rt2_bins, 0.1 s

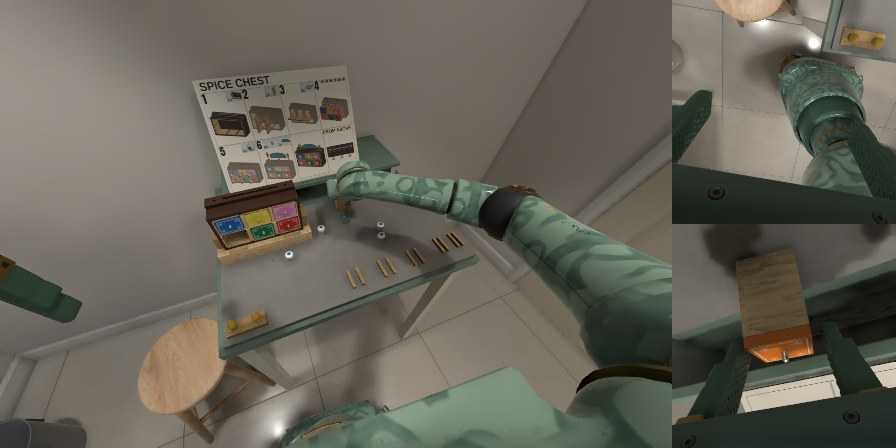R 675 -191 889, 70 -9 -71, 13 99 0, 58. L 307 275 1125, 0 0 -100, 0 -100 0, 110. Base. Head -16 48. Camera 152 -21 1345, 64 -18 -74, -27 -96 0

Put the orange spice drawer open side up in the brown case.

0 129 128 127 128 128 128 121 128 128 128 128 128 128 0 128 128 128 128 128
